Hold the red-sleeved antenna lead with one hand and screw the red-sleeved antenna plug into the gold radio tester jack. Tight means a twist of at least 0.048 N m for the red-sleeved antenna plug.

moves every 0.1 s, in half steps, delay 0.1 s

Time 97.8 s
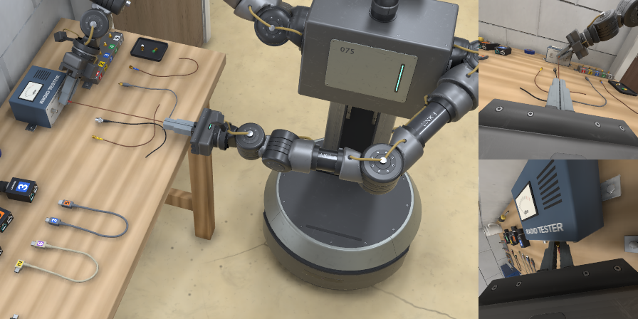C553 R393827547458571443520568570011e453765640 L458825530403501526526500597000e587826497

R503500500549502486500e483456406
R503502500558502484500e482452379
R504502501560500482500e486454362
R503502503560500482500e498456348
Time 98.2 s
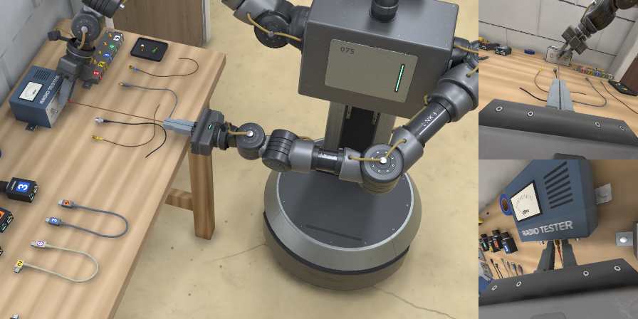C553 R393827548464587466525544586015e450757624 L458825530403501526526500597000e587826497

R503500503561500481500
R503500503564500481500
R503500503565500482500
R504502498553500487494
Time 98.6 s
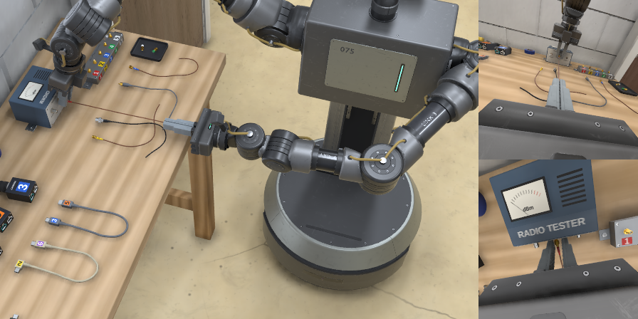C553 R393827549477597506528500596015e452749589 L458825530403501526526500597000e587826497

R503502497529500493500
R500500503496500502494
R499498507461500512500
R497500500439500516497 L503498503
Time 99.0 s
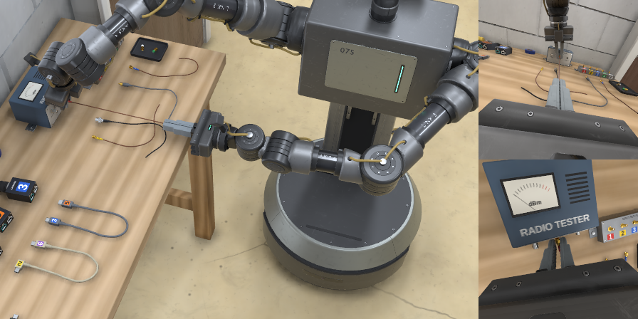C553 R394827549483594528528477593008e457751568 L458825530403501526526500597000e587826497

R500500500435500518500
R500498497438500518497e469548694
R500498497439500516497e487554670
R500498497439500516497e503552650
